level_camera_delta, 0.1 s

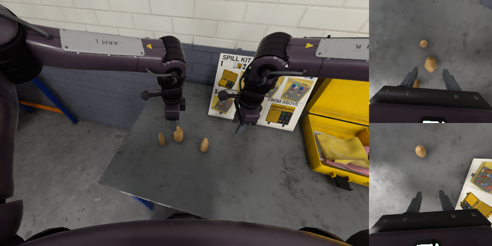R 202 435 330, 0 100 0, 1 0 100, 43. L -42 451 364, 0 100 0, 0 0 100, 62. Base. Head 0 52. Camera 580, 0 79 62, 100 0 0

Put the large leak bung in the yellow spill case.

R500500500 L509517501500500500500 B500500500
